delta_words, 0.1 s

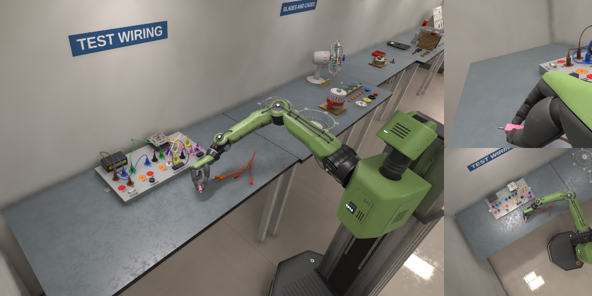R -17 895 896, 7 71 -70, -97 -11 -20, 1, tips 16 35 125, 16 57 126, 7 45 63, -10 43 56. Base. Camera 957, 5 61 79, 100 -9 0

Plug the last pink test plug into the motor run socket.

R left 22 up 35 away 24 tipaway 3 ccw 4 tipleft 9 close 1t501513496i502487496m500500500r500500500 B500500500
